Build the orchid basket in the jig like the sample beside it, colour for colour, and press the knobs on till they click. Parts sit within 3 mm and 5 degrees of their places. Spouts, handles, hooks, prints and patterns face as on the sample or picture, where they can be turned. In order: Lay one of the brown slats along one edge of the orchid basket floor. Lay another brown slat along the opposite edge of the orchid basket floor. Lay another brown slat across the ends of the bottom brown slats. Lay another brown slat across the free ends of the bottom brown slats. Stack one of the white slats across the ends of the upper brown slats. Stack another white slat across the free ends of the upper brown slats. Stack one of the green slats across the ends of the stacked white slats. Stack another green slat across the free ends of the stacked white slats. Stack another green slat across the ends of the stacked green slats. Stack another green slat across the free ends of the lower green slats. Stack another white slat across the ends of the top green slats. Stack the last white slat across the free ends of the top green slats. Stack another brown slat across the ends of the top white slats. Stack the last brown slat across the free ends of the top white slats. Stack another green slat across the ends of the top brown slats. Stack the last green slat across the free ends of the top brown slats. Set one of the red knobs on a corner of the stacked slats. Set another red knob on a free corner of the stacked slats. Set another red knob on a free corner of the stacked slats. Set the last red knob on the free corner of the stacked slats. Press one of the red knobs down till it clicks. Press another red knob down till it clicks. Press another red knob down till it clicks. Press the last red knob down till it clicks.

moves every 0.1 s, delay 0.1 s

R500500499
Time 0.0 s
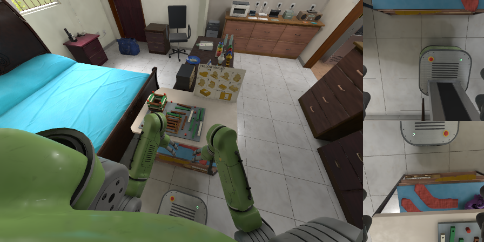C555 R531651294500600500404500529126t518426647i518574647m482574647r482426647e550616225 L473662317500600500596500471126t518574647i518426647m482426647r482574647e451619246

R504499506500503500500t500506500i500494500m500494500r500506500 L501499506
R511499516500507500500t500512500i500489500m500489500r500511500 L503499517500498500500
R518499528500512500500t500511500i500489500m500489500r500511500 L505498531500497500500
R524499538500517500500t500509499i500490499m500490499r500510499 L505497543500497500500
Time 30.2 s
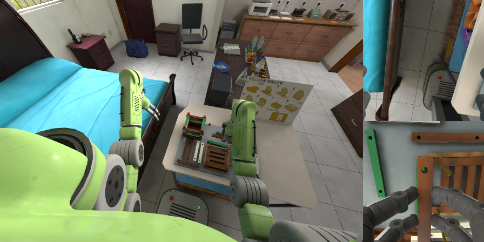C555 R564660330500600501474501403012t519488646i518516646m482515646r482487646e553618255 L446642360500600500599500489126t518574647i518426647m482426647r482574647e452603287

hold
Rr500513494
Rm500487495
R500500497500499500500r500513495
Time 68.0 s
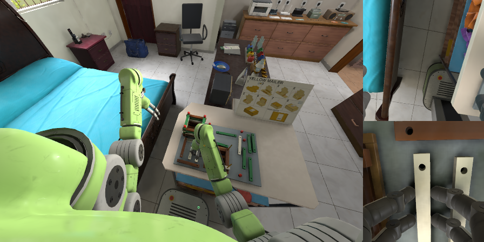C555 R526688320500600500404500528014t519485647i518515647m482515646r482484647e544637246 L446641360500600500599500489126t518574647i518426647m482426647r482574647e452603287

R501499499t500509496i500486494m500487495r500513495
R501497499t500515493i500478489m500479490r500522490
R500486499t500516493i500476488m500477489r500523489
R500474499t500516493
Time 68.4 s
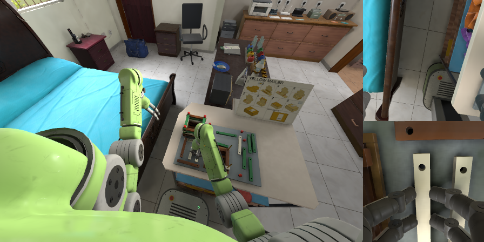C555 R525684320500600500404500528011t519486646i518513645m482513645r482486646e544637247 L446641360500600500599500489126t518574647i518426647m482426647r482574647e452603287

R500461498
R500452499
R500455499500498500500
R501462499500496500500
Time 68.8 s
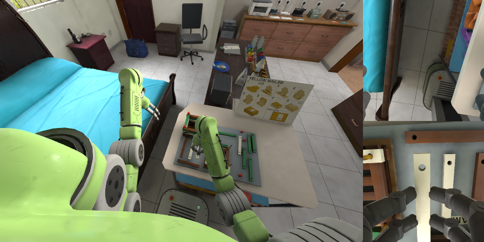C555 R525668320500600501404500527011t519486646i518513645m482513645r482486646e543630249 L446641360500600500599500489126t518574647i518426647m482426647r482574647e452603287

R502471499500490500500
R502477499500484500500
R504481499499482500500
R506482499499481500500
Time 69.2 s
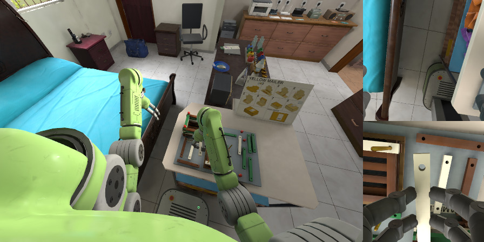C555 R526657320500600500400500507011t519486646i518513645m482513645r482486646e544621250 L446641360500600500599500489126t518574647i518426647m482426647r482574647e452603287

R510484499500481500500
R513486499500481500500
R516490499500481500500
R517493499500482500500e505484495 Le500501501
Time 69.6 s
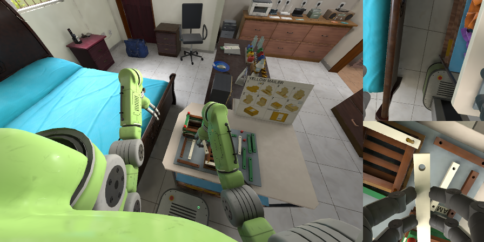C555 R533651320499600500403499474011t519486646i518513645m482513645r482486646e545615249 L446642360500600500599500489126t518574647i518426647m482426647r482574647e452603287

R518496499500482500500e505489496
R519499499501482499500e504499499
R519501499500481499500
R519501499500481500500
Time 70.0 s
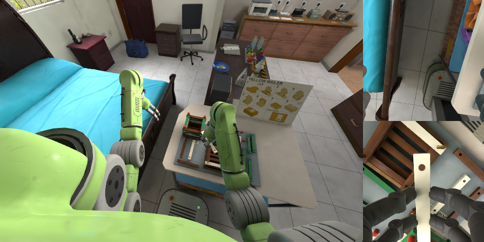C555 R541652320500600500415500448011t519486646i518513645m482513645r482486646e547613247 L446643360500600500599500489126t518574647i518426647m482426647r482574647e452605287

R519503499500482500500
R519504499500482500500e504505499
R519504499501481499500e504506500 Le500496499
R518504499501481499500
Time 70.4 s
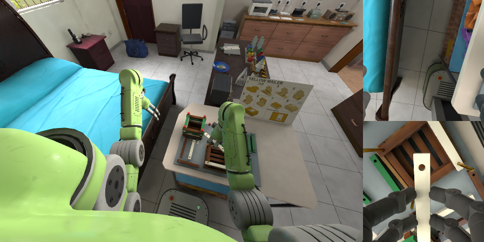C555 R549653320500600500433500426011t519486646i518513645m482513645r482486646e549614246 L446642360500600500599500489126t518574647i518426647m482426647r482574647e452604287

R518504499500482500500
R518506499500482500500e504503500
R518506499500481499500e504504500
R517507499500481499500e504502501
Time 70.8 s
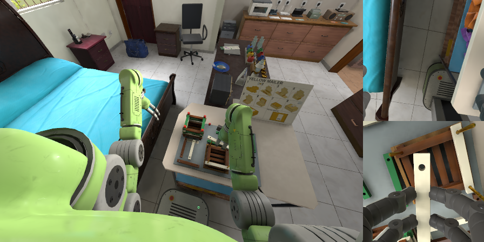C555 R557655320500600500456500410011t519486646i518513645m482513645r482486646e550614246 L446642360500600500599500489126t518574647i518426647m482426647r482574647e452603287

R515507499500482500500e503501500
R513509499500485500500
R507506499501491500500
hold
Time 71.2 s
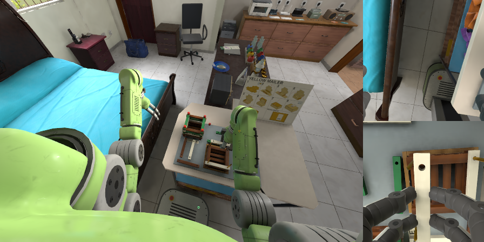C555 R561659320500600500473500404011t519486646i518513645m482513645r482486646e551615246 L446642360500600500599500489126t518574647i518426647m482426647r482574647e452603287

hold
R500499499500500500500
hold
hold
R499500504
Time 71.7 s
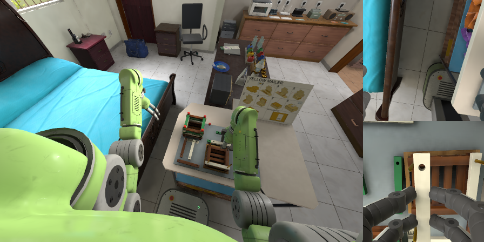C555 R561659321500600500473500404011t519486646i518513645m482513645r482486646e551615246 L446642360500600500599500489126t518574647i518426647m482426647r482574647e452603287

R499501509
R499503509
R499505506
R500506502500499500500
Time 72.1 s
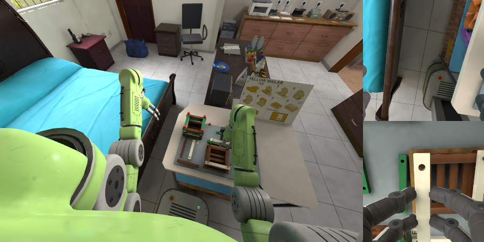C555 R560660324500600500473500404011t519486646i518513645m482513645r482486646e551615249 L446642360500600500599500489126t518574647i518426647m482426647r482574647e452603287

R500509500
R500517499
R500525498
R500532499
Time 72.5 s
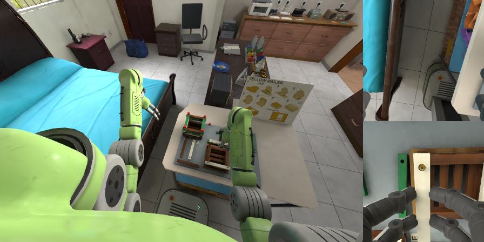C555 R560669324500600500474500403011t519486646i518513645m482513645r482486646e551619249 L446642360500600500599500489126t518574647i518426647m482426647r482574647e452603287

R500535499
R500528499
R500518499
R500509499
